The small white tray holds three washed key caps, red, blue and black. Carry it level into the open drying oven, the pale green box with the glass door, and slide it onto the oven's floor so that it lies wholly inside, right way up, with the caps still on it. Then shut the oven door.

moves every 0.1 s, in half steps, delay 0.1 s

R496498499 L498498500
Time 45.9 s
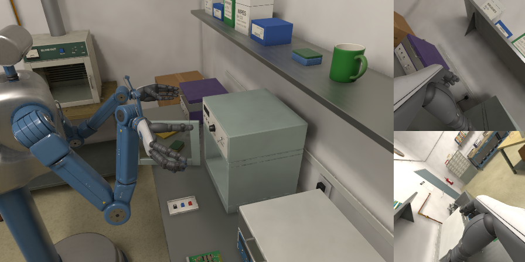C531 R484642469598515490486523404136t521485675i530648677m506649678r482650673l460647646e402733482 L451672647587505450451493413136t521515675i530352677m506351678r482350673l460353646e296737641

Ri499500500m500497500
Ri497500500m500473498r500485502l500497502
Ri494500500m501438479r501441491l502469509
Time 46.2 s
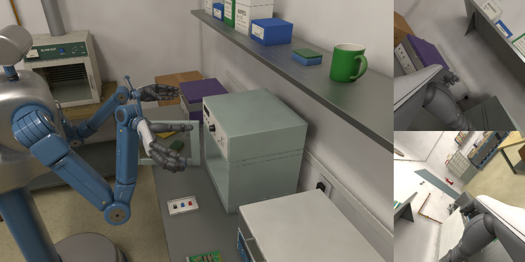C531 R484642469598515490486523404136t521485675i529648677m506647678r482649673l460647646e402733482 L451672647587505450451493413136t521515675i530352677m506351678r482350673l460353646e296737641

Ri493500499m502424446r502417458l509424494
Rm503446440r503431425l510414454
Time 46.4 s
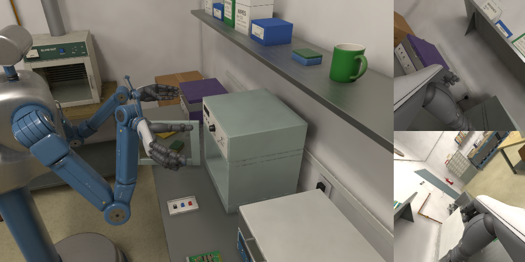C531 R484642469598515490486523404118t521485675i525648677m506599665r483606670l462625654e402733482 L451672647587505450451493413136t521515675i530352677m506351678r482350673l460353646e296737641

Rm502478458r502469435l506447436
Rl501487452
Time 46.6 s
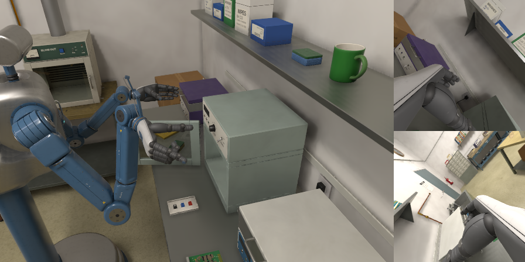C531 R484642469598515490486523404098t521484675i522644678m508564620r485558613l469557621e402733482 L451672647587505450451493413136t521515675i530352677m506351678r482350673l460353646e296737641

Rm500498491r501500492l499502479
Ri500501500m500500493r501500497l501501493
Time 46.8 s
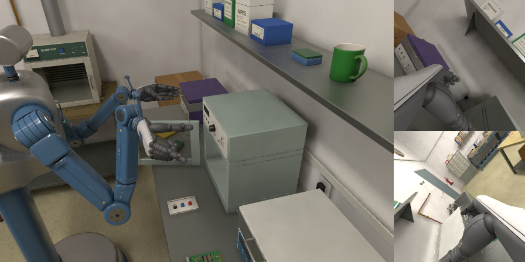C531 R484642469598515490486523404097t521484675i522643678m509562612r485557596l469555591e402733482 L451672647587505450451493413136t521515675i530352677m506351678r482350673l460353646e296737641

R501500502494498499500t500503501i500498500l501500496e486508505
R505506503486494499500t500507501i500494500e463520508
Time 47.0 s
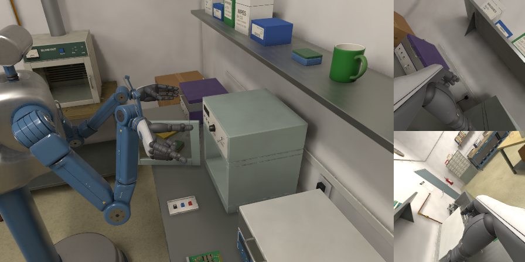C531 R484642469598515490486523404097t521484675i522644678m509562606r486557595l469555587e402733482 L451672647587505450451493413136t521515675i530352677m506351678r482350673l460353646e296737641

R509514504476490498500t500510501i500491500e442530486
R511520507470486497500t500511501i500495500e431532444
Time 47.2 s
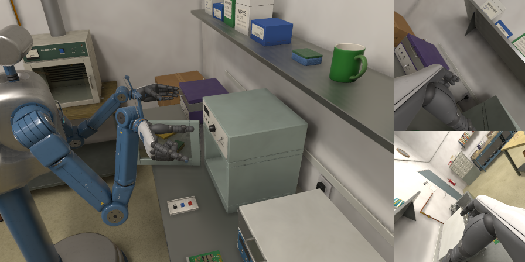C531 R485643470599515491489517402089t522490677i522638678m509562605r486557594l469555585e399735483 L451672647587505450451492413136t521515675i530352677m506351678r482350673l460353646e296737641

R512526511466482496500t499505500i499495500e424528412
R511530513464480497500t499505500e421520399
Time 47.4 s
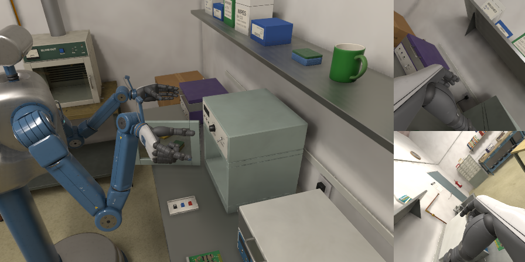C531 R487645471599513495494505400081t522496677i522635678m509562605r486557594l469555585e392738478 L451672648587505450451492413136t521515675i530352677m506351678r482350673l460353646e296737641

R508532516464480497500t500504500e418514394
R506536518466480496500i500497500l501500499e418506394
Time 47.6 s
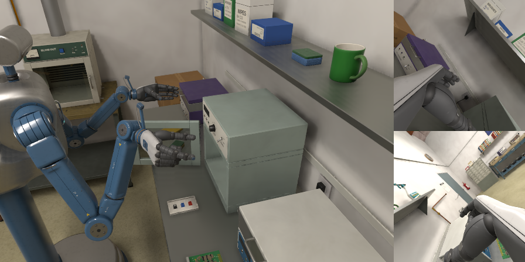C531 R488648472599513500501492400077t521499677i521632678m509562605r486557594l469555585e385740468 L451671647587505450451493413136t521515675i530352677m506351678r482350673l460353646e296737641

R502538519466478496500t501511501i501488501m500500496r500501497l501501497e417498392
R500538518466476496500t500501500i500499500m500499500r500501500l500500499e419488390
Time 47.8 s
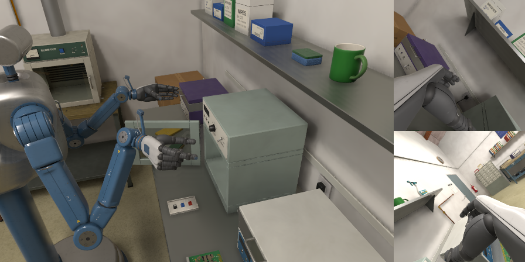C531 R489652475599512505507480402074t521501677i521630678m509562605r486557594l470555585e377741458 L451672647587506450451493413136t521515675i530352677m506351678r482350673l460353646e296737641

R496538516466476496500i500504500m500500501e421478391
R492540515468476496500l500500501e425470392
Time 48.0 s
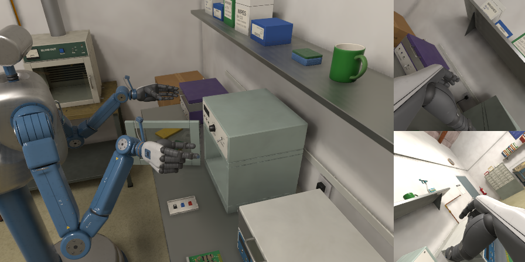C531 R489656477599512512515468406068t522505677i521626679m509562604r486557592l470555584e368740447 L451672647587505450451493413136t521515675i530352677m506351678r482350673l460353646e296737641

R489538512468476496500e429462394
R487536511466476496500e432454399
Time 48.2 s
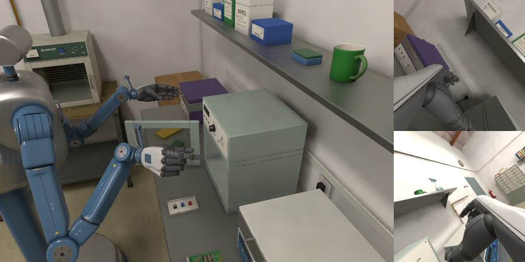C531 R489660479598512518522458412073t521502677i521631678m509562605r486558593l470555584e360737436 L451672647587505450451493413136t521515675i530352677m506351678r482350673l460353646e296737641

R486534509466476496500e437448405
R484532508466478496500e441442410
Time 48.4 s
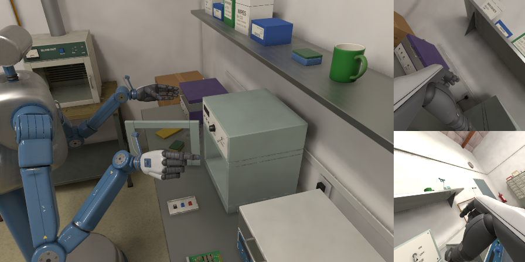C531 R488664480596514524528447420074t521502677i521631678m509562605r486558594l470556584e353733425 L451671647587505450451493413136t521515675i530352677m506351678r482350673l460353646e296737641

R482528506468478496500e450440416
R482524506468478496500
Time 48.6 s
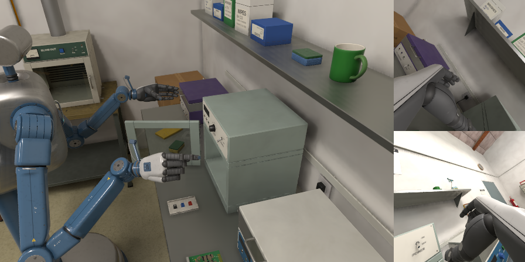C531 R486668481594516530533437429074t521502677i521631678m509562605r486558594l470556584e347727416 L451671647587505450451493413136t521515675i530352677m506351678r482350673l460353646e296737641

R483524504466478496500
R483520504466478496500
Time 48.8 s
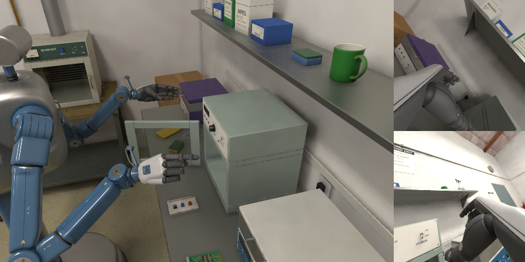C531 R484671482592519535537429440074t521502677i521631678m509562605r486558594l470556584e342721408 L451672647587505450451493413136t521515675i530352677m506351678r482350673l460353646e296737641

R485520505468478496500
R486518505468478496500e480440448 L496498501
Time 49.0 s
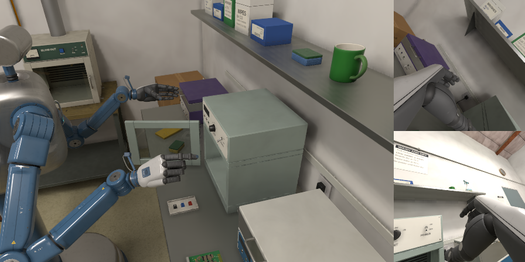C531 R483673483589522539541422452074t521502677i521631678m509562605r486558594l470556584e338714401 L451672647587505450451493413136t521515675i530352677m506351678r482350673l460353646e296737641

R488518505466478496500e487442452
R490518506466478496500e491448459
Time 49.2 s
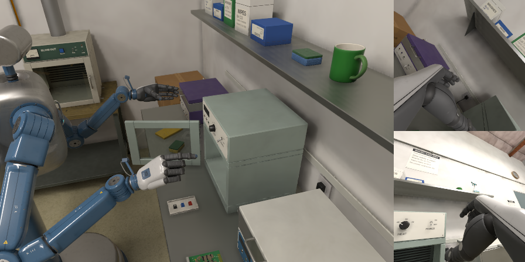C531 R482676483586526543543417465074t521502677i521631678m509562605r486558594l470556584e335708396 L451672647587505450451493413136t521515675i530352677m506351678r482350673l460353646e296737641

R490520506466478496500e493456468
R492520506468480496500
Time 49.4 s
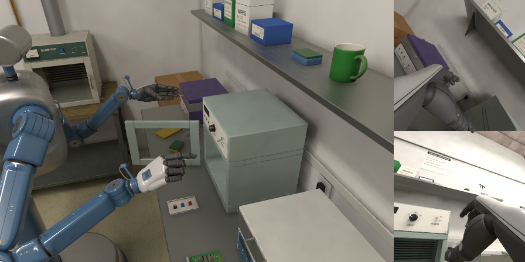C531 R481679484583531546544413479074t521502677i521631678m509562605r486558594l470556584e334703391 L451672647587505450451493413136t521515675i530352677m506351678r482350673l460353646e296737641

R494524507468480496500
R496524509466480496500
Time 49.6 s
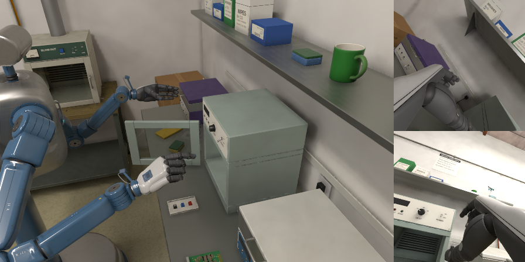C531 R480681485580535548544411493074t521502677i521631678m509562605r486558594l470556584e333699388 L451672647587505450451493413136t521515675i530352677m506351678r482350673l460353646e296737641

R498528510466480496500
R497530514466478498500
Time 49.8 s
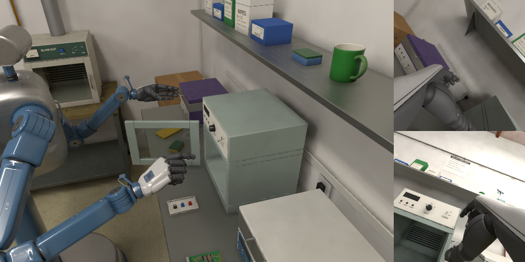C531 R480685486577541549543410507074t521502677i521631678m509562605r486558594l470556584e333696387 L451672647587505450451493413136t521515675i530352677m506351678r482350673l460353646e296737641

R499534514467478498500
R498536516468478496500
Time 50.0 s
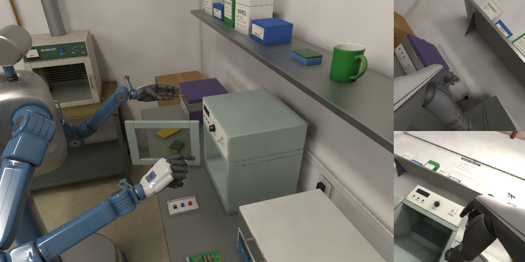C531 R480689487574546549541411522074t521502677i521631678m509562605r486558594l470556584e333695386 L451672647587506450451493413136t521515675i530352677m506351678r482350673l460353646e296737641

R496538516466480496500
R496538518466480496500e523510506
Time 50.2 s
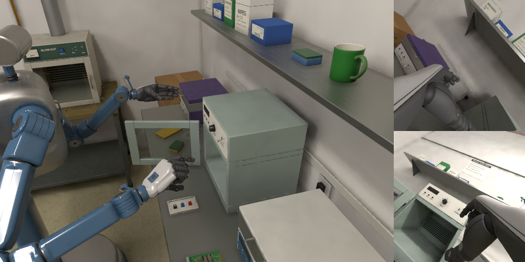C531 R480693489571551549538414534074t521502677i521631678m509562605r486558594l470556584e334698388 L451672647587506451451493413136t521515675i530352677m506351678r482350673l460353646e296737641

R493542521466478498500e528506503
R492546523467478498500e533500498
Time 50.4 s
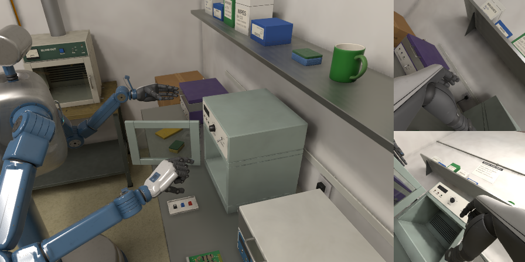C531 R480698490568556547534419548074t521502677i521631678m509562605r486558594l470556584e336698388 L451672647587506451451493413136t521515675i530352677m506351678r482350673l460353646e296737641

R490544524468478496500e541478483
R488544524468478496500e546468478
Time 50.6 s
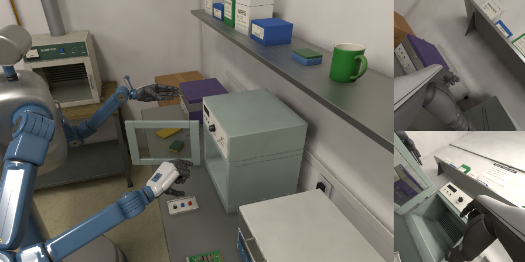C531 R479703493565561546529425559074t521502677i521631678m509562605r486558594l470556584e339699389 L451672647587506451451493413136t521515675i530352677m506351678r482350673l460353646e296737641

R485546527466478496500e549462475
R483546529466478496500e556456474
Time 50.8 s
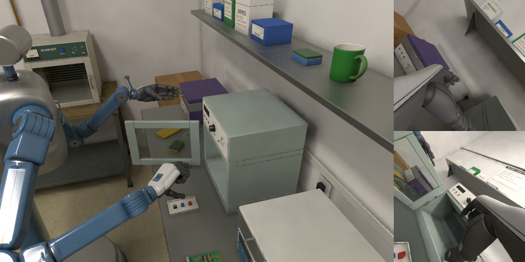C531 R478709495563565543522432570074t521502677i521631678m509562605r486558594l470556584e343696387 L451672647587506451451493413136t521515675i530352677m506351678r482350673l460353646e296737641

R481546528466478496500e557452475
R479546528468478496500e561448476
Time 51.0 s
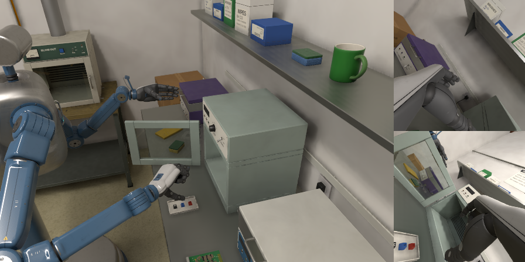C531 R476714498561569540515441579074t521502677i521631678m509562605r486558594l470556584e348692384 L451672647587506451451493413136t521515675i530352677m506351678r482350673l460353646e296737641

R477546527468478494500
R475546527466478494500
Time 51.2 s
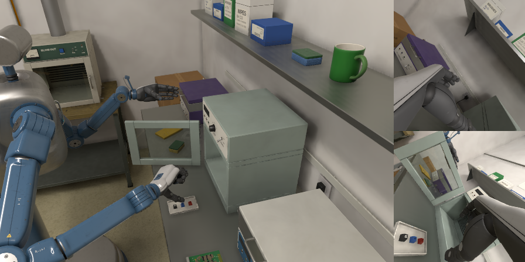C531 R474719501559572536508450586074t521502677i521631678m509562605r486558594l470556584e354687382 L451672647587506451451493413136t521515675i530352677m506351678r482350673l460353646e296737641

R475544525466478494500
R476544523466478496500
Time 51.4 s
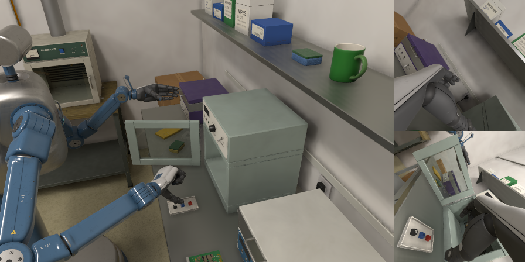C531 R472725503558575532500461592074t521502677i521631678m509562605r486558594l470556584e360682380 L451672647587505451451493413136t521515675i530352677m506351678r482350673l460353646e296737641

R476542521466478496500
R474542521466480494500
